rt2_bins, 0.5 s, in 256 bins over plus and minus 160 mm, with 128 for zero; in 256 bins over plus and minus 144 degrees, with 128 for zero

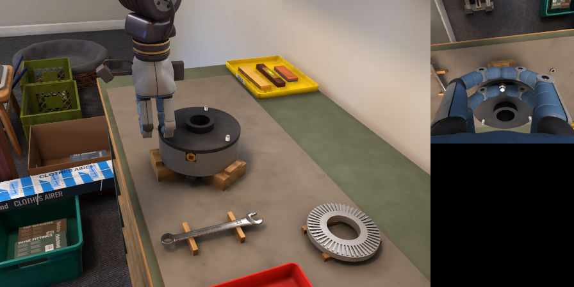R 736 211 104, -1 1 -100, 8 100 1, 0, tips 19 -7 130, 18 5 130, -18 12 131, -18 -12 131. Base. Camera 617 -377 483, 31 77 -56, 94 -35 4

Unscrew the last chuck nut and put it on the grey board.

0 134 116 128 128 128 180 255 128 127 128 128 129 128 128 128 128 128 128 128 128 128 128
